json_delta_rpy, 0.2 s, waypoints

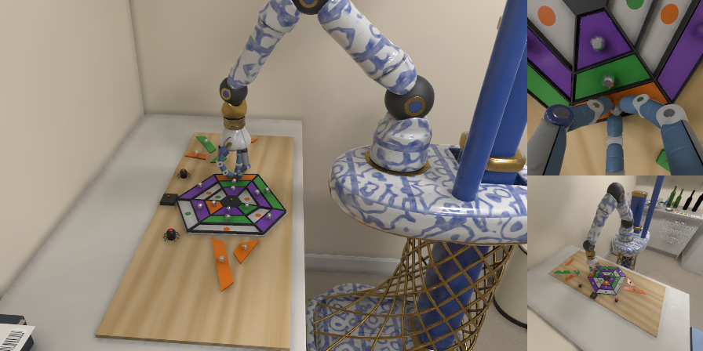R 489 -81 36, -1 0 -100, 76 -66 0, 12, tips 0 -13 147, 13 7 147, -12 7 147. Base. Camera 348 993 675, 5 -86 -51, -100 -7 2

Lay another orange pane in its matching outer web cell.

{"arm": {"position": {"x": -0.2, "y": -0.3, "z": 7.9}, "grip": 0.17, "thumb": {"thumb_x": 0.0, "thumb_y": -8.5, "thumb_z": 0.0}, "index": {"index_x": 7.0, "index_y": 4.0, "index_z": 0.0}, "middle": {"middle_x": -7.0, "middle_y": 4.5, "middle_z": 0.0}}}
